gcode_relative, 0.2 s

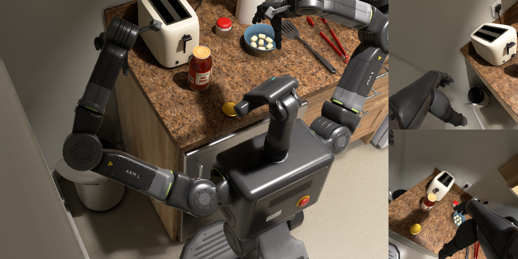R 333 -158 1300, 0 0 -100, 100 0 0, 96, tips 15 -12 123, 21 106 124, 4 106 125, -13 107 122, -28 104 102. L 492 248 1225, 0 0 -100, -100 2 0, 91, tips 15 6 124, 21 -99 125, 4 -100 125, -12 -100 122, -28 -100 105. Camera -423 543 2217, 49 -31 -82, -48 -88 5

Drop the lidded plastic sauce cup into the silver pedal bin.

T1 G91 G1 X0.2 Y-0.3 Z-0.1
T2 G91 G1 X3.4 Y-39.3 Z-10.1 A0.0 B0.0 C-2.7 S78.0
T2 M100 (thumb) 0.2 -0.9 0.1
T2 M100 (index) -0.1 0.7 0.3
T2 M100 (middle) 0.0 -1.0 0.0
T2 M100 (ring) 0.0 -0.7 0.1
